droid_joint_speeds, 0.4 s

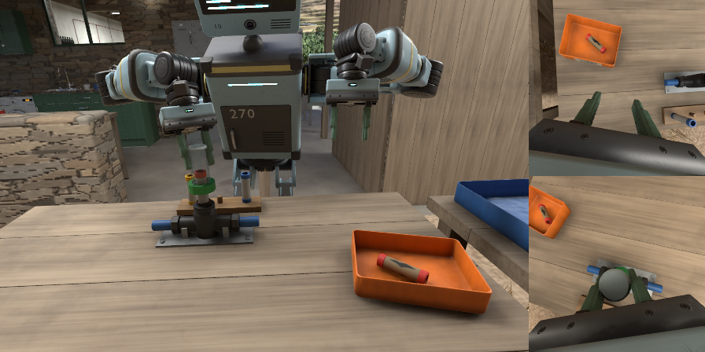R joints 118 25 -82 86 -102 73 28, 628 -52 187, 38 28 -88, 58 -82 -1, 39. L joints 115 56 -71 111 -101 92 46, 541 273 223, 38 -5 -92, -14 -99 -1, 55. Torso joints 406. Camera 1199 157 380, -92 -11 -36, -11 99 -3

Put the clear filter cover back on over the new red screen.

[-0.13, 0.01, -0.06, 0.02, -0.11, -0.11, 0.02, 0.73, 0.00, 0.00, 0.00, 0.00, 0.00, 0.00, 0.00, 0.50, 0.000]
